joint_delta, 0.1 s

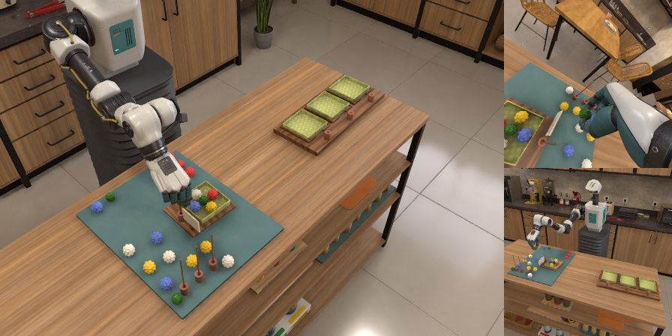R joints 72 1 60 0 -89 0, 724 -240 185, -1 0 -100, 100 -1 -1, 9, tips 16 30 124, 16 64 125, 7 44 64, -10 42 58, -21 41 52. Torso joints 256. Base. Camera 1440 -637 1095, -53 47 -71, 67 74 0

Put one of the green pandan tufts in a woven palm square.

R500501500500500499491t500505498i501495499m500500500r500499501l501500500 B494536524
